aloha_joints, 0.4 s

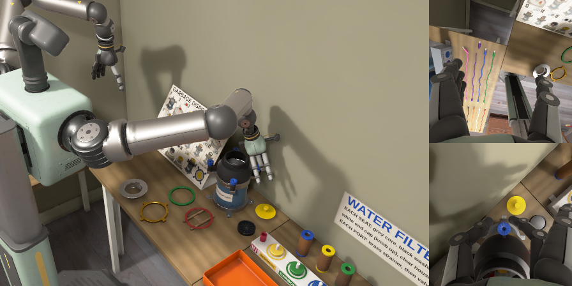R joints 111 47 -126 83 -68 -7 -96, 649 -454 201, 27 -29 -92, -76 -65 -2, 27, tips 0 -22 144, 23 101 131, 0 22 147, -23 101 131. L joints 140 41 -126 114 -75 33 -114, 475 234 350, 0 0 -100, 0 -100 0, 126, tips 0 76 145, 23 -74 147, 0 -74 147, -23 -74 147. Torso joints 776. Base. Camera -437 -1033 1201, 64 48 -60, 64 -76 7
[2.439, 0.709, -2.197, 1.998, -1.305, 0.568, -1.982, 1.00, 0.000, 0.076, 0.145, 0.023, -0.074, 0.147, 0.000, -0.074, 0.147, -0.023, -0.074, 0.147, 1.945, 0.817, -2.203, 1.449, -1.188, -0.115, -1.672, 0.22, 0.000, -0.022, 0.144, 0.023, 0.101, 0.131, 0.000, 0.022, 0.147, -0.023, 0.101, 0.131, 0.776, 0.000, 0.000, 0.000]

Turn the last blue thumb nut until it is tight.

[2.439, 0.711, -2.199, 1.997, -1.305, 0.568, -1.984, 1.00, 0.000, 0.076, 0.145, 0.023, -0.074, 0.147, 0.000, -0.074, 0.147, -0.023, -0.074, 0.147, 1.946, 0.809, -2.188, 1.511, -1.214, -0.138, -1.605, 0.15, 0.000, -0.024, 0.145, 0.023, 0.103, 0.128, 0.000, 0.022, 0.146, -0.023, 0.103, 0.129, 0.776, 0.000, 0.000, -0.001]
